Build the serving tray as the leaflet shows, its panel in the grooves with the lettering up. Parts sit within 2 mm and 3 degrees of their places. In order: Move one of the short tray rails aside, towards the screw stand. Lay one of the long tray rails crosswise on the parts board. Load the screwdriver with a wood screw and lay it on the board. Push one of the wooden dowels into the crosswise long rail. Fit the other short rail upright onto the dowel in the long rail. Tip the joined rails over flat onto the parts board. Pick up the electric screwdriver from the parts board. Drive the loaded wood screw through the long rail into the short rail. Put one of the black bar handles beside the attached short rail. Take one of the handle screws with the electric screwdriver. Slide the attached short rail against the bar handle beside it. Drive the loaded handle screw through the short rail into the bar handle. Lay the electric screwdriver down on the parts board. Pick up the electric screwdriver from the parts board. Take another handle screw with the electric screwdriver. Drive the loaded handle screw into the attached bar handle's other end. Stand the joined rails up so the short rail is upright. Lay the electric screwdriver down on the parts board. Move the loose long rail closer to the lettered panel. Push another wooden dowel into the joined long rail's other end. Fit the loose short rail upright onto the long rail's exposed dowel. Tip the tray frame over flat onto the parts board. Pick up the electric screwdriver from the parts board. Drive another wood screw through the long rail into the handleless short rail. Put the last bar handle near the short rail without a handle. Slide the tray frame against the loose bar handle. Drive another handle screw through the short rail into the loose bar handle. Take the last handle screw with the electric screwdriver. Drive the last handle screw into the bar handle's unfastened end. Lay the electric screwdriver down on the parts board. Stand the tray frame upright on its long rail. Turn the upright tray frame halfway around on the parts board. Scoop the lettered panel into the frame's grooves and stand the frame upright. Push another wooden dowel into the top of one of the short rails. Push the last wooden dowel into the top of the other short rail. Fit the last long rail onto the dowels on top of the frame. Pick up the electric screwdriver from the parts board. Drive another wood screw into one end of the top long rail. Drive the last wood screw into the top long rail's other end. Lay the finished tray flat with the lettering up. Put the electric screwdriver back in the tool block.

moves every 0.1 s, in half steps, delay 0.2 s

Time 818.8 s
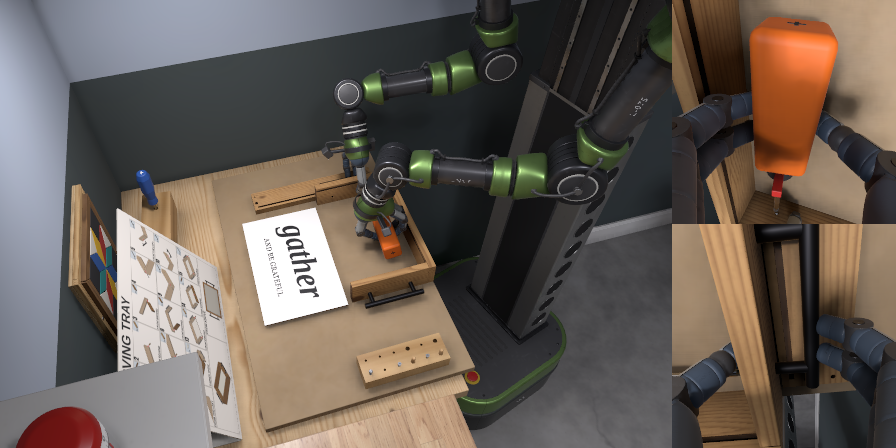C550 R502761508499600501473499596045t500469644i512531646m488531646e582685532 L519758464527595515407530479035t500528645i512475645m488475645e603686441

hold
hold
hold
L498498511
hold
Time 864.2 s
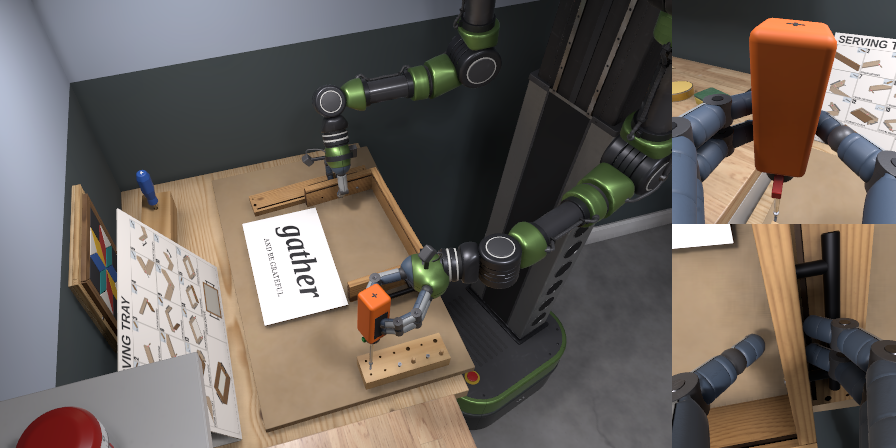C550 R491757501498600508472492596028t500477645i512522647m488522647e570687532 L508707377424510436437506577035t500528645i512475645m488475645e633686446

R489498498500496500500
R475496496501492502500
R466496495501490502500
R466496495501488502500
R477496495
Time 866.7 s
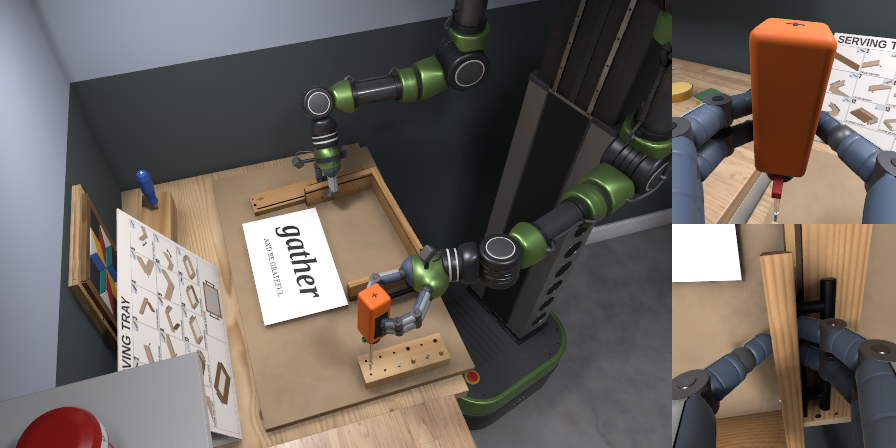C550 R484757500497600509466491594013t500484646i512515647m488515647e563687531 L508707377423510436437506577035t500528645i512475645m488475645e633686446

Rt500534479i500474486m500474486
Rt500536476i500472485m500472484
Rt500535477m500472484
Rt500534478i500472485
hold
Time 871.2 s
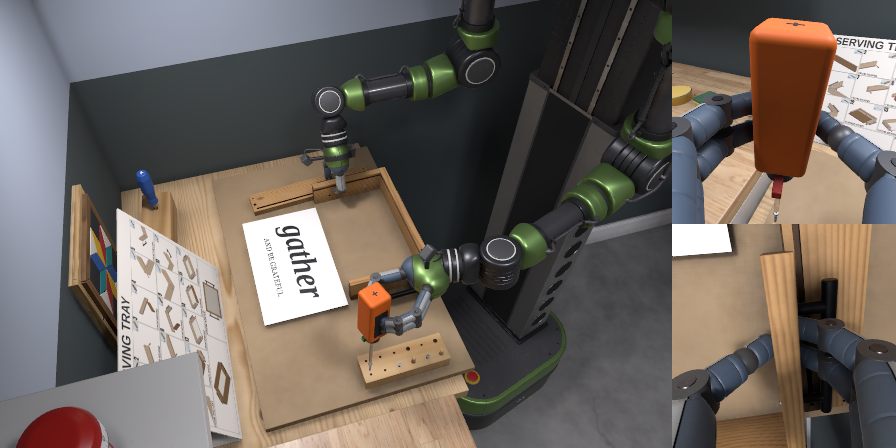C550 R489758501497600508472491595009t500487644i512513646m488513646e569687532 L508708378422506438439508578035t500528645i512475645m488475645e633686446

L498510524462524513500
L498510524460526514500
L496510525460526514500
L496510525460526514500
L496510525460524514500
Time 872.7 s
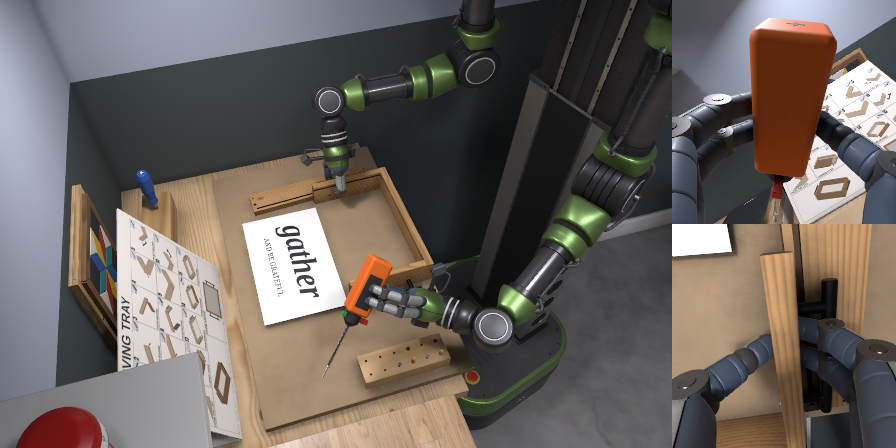C550 R489758501497600508472491595009t500487644i512513646m488513646e569687532 L506714394411455505472563573035t500528645i512475645m488475645e614687431

L498510524460524512500
L496510525460526512500
L496510525460526512500
L498508524460526514500
L498508524460526514500
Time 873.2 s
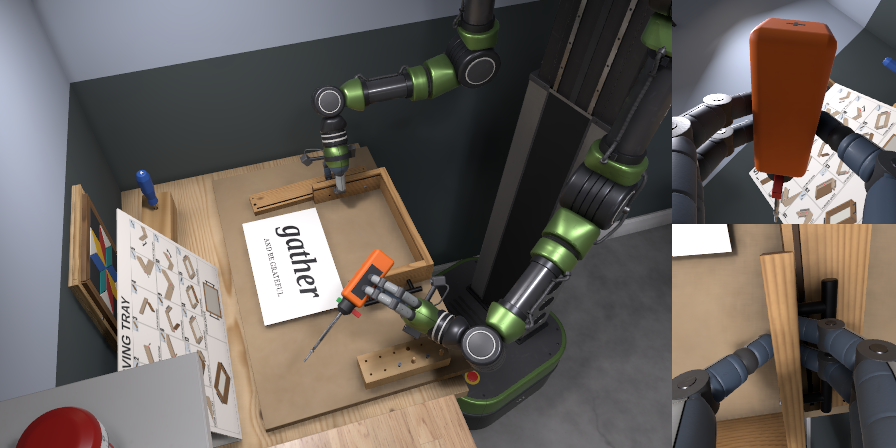C550 R489758501497600508472491595009t500487644i512513646m488513646e569687532 L505716399419452534477579557035t500528645i512475645m488475645e606686423

L498508524460526514500
L496510525460524512500
Rt500532481i500471483m500470483 L497510527460524512500
L497510527460524512500
L499510526460526514500
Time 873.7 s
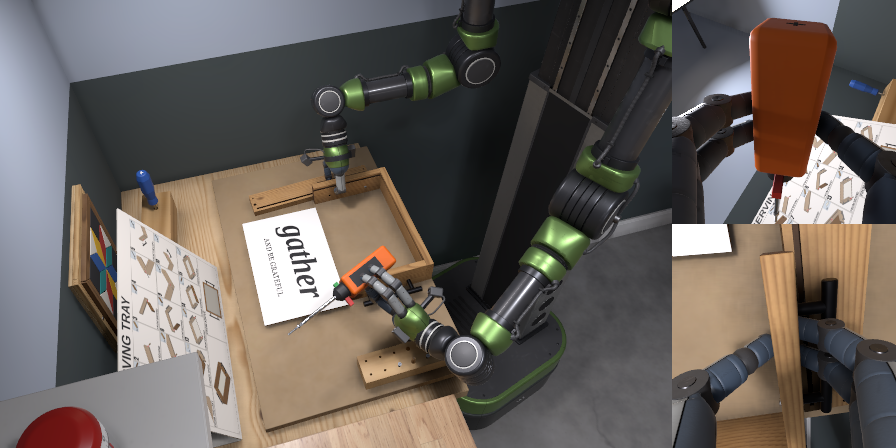C550 R489758501497600508472491595009t500487644i512513646m488513646e569687532 L505719405432458560477590537035t500528645i512475645m488475645e600683417

L499510526460526514500
L499510526460526514500
L499510526460524514500
L499510526460524512500
L497510527460524512500
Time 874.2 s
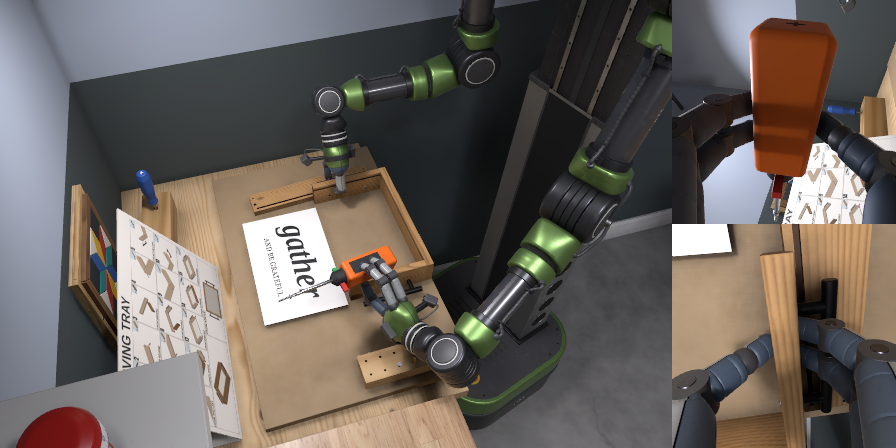C550 R489758501497600508472491595009t500487644i512513646m488513646e569687532 L505722410448473581473595515035t500528645i512475645m488475645e595682415

L496508525462524512500
L498506518472518510500
L500502511
hold
hold
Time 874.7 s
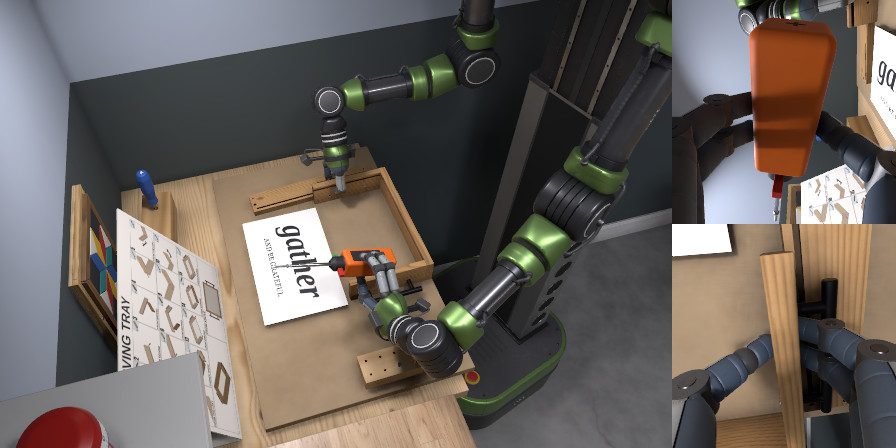C550 R489758501497600508472491595009t500487644i512513646m488513646e569687532 L504724415464492593466594495035t500528645i512475645m488475645e593681415

hold
L501502510489508504500
L500506519476516509500
L499508526464522513500
L497510529460524514500
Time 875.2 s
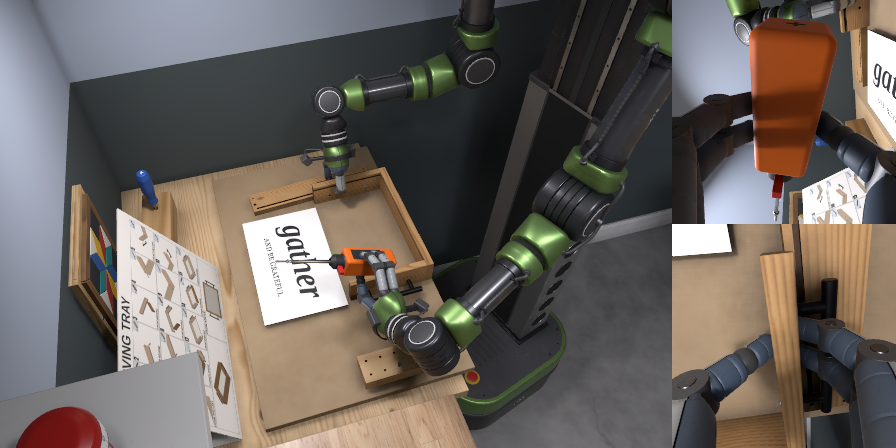C550 R489758501497600508472491595009t500487644i512513646m488513646e569687532 L504725416466495594464593492035t500528645i512475645m488475645e593681416

L497510529460524514500
L496510529460526514500
L497510529460524514500
L498510530460524512500
L498512530460524512500
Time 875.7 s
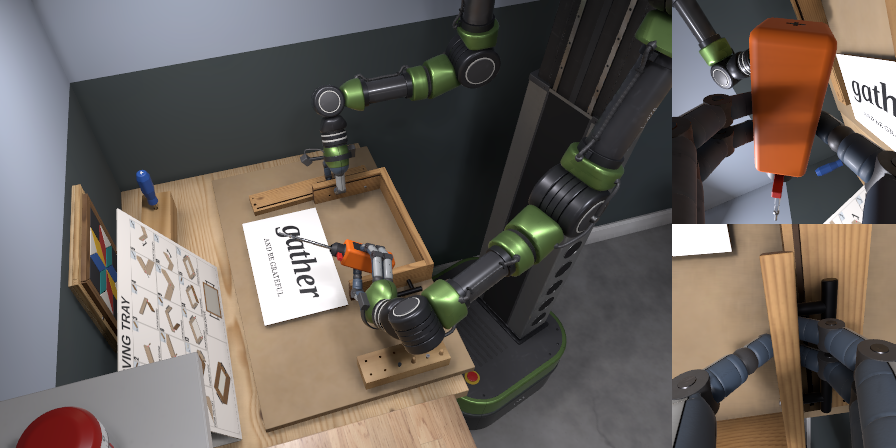C550 R489758501497600508472491595009t500487644i512513646m488513646e569687532 L504728422482519597453584475035t500528645i512475645m488475645e592682419

L496512531460526512500
L496510531460526514500
L496510531462526513500
Rt500531482 L498512530462526513500
L498512530460524514500
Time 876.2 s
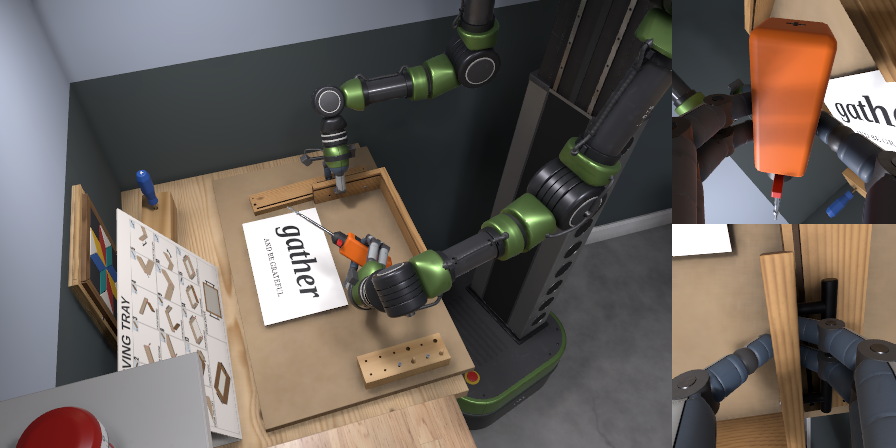C550 R489758501497600508472491595009t500487644i512513645m488513646e569687532 L503731428497545589440570462035t500528645i512475645m488475645e593683424

L498512530460524514500
L496512531460524514500
L496512531460526514500
L497512533460526514500
L497512533462526513500
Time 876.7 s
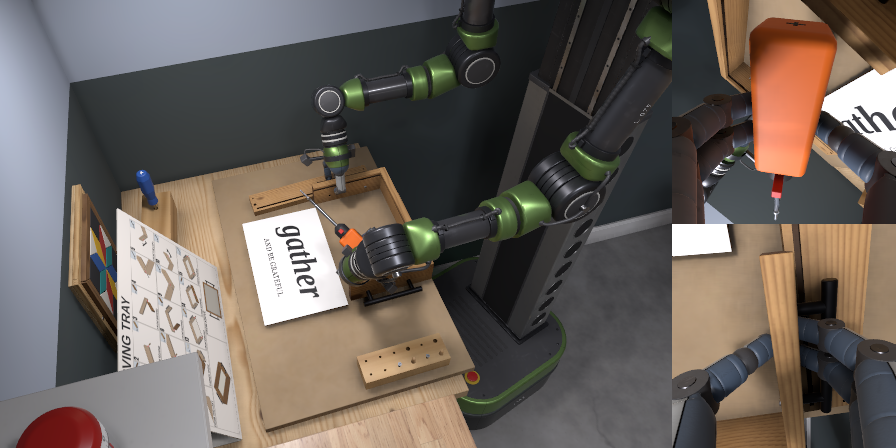C550 R489758501497600508472491595009t500487644i512513645m488513646e569687532 L503735434506568573427552457035t500528645i512475645m488475645e595684429

L497512533462526513500
L497514533462526513500
L497512533460524514500
L497514533460524514500
L497512533460524514500
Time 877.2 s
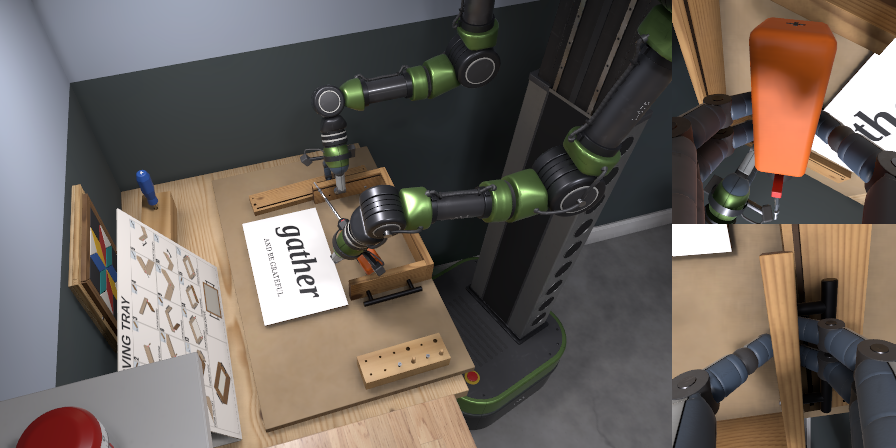C550 R489758501497600508472491595009t500487644i512513645m488513646e569687532 L502739440510586549415533460035t500528645i512475645m488475645e597685434

L497512533460526514500
L499516532462524513500
L499530528470520511500
L499548522479514507500
L498560513489508504500
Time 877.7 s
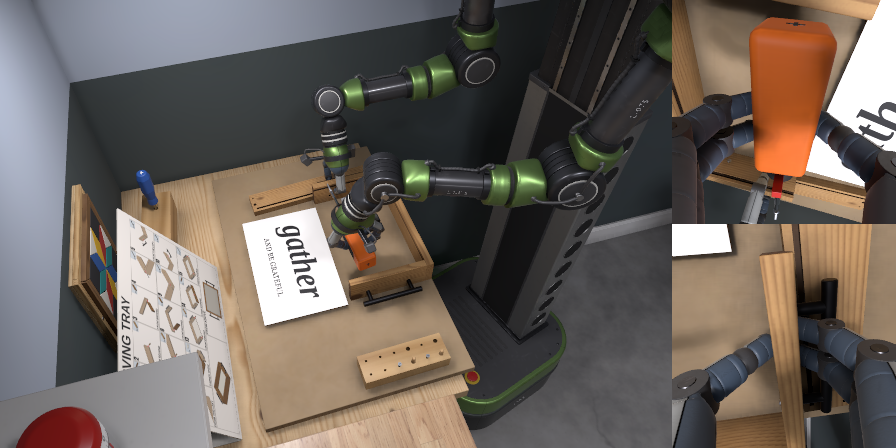C550 R489758501497600508472491595009t500487644i512513645m488513646e569687532 L501742446508597521406514469035t500528645i512475645m488475645e600685438

L499564509
L498560511
L497552516
L495538523
L494524525
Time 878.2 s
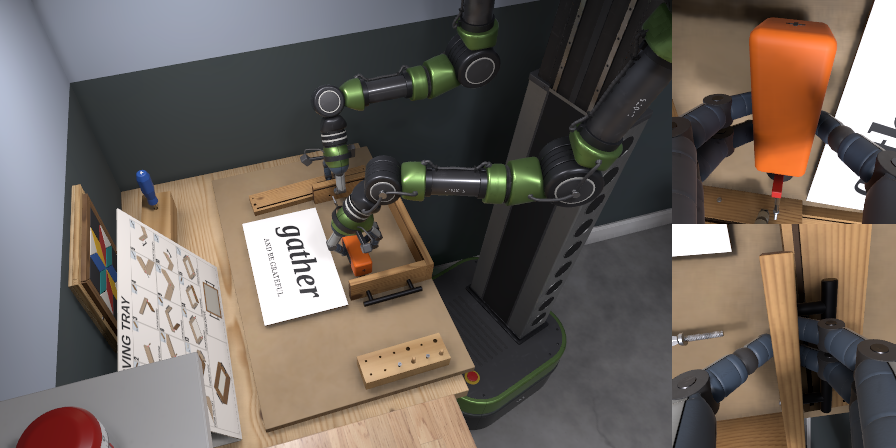C550 R489758501497600508472491595009t500487644i512513645m488513646e569687532 L500755448507599514404510473035t500528645i512475645m488475645e598685439

L497510520
L498502511
hold
hold
hold
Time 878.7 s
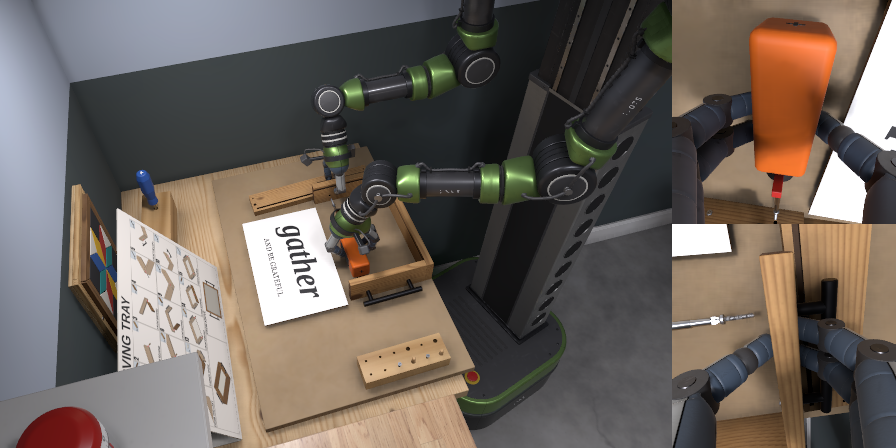C550 R489758501497600508472491595009t500487644i512513645m488513646e569687532 L499759452506599514404510472035t500528645i512475645m488475645e596685440

L499496504
L497496510
L497496510
Rt500531483m500469482
hold
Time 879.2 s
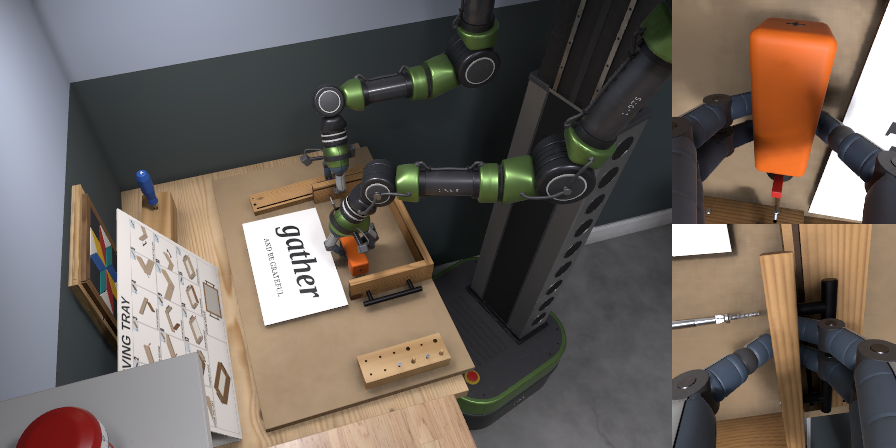C550 R489758501497600508472491595009t500487644i512513645m488513646e569687532 L499759453506599514404510473035t500528645i512475645m488475645e596684440

hold
hold
hold
hold
hold
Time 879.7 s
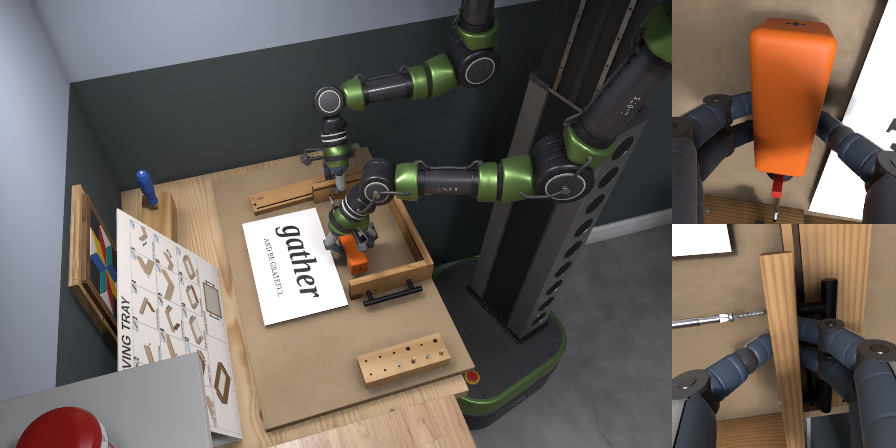C550 R489758501497600508471491595009t500487644i512513645m488513646e569687532 L499759454506599514404510473035t500528645i512475645m488475645e596684440

hold
hold
hold
hold
L503498501
